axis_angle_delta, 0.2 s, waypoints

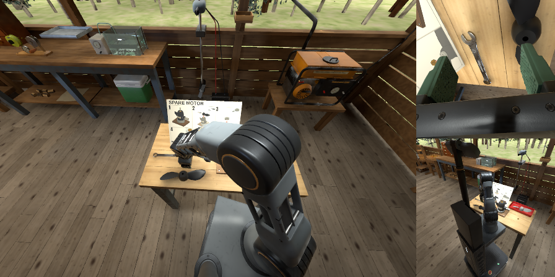R 304 380 146, 24 10 -97, -95 -20 -26, 80. Base. Head 17 53. Camera 11 188 752, 57 18 -80, 29 -96 0

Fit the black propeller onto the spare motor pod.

position: -3.2 2.1 -4.3; rotation: -0.34 0.94 0.00 10.5
base: 0.0 0.0 0.0
head: -0.1 0.0
